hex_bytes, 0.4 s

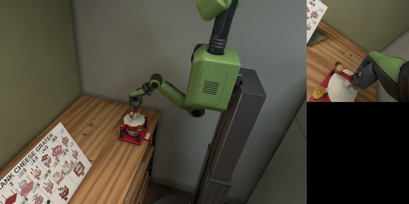R -45 766 1080, -2 100 1, -94 -2 33, 8, tips 16 30 124, 16 61 126, 7 45 63, -10 43 56. Base. Camera 1849, 5 56 83, 100 -9 0

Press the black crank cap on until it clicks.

7FF7F68608107ED7E1FFF800800800800800800800800800800800800800800800
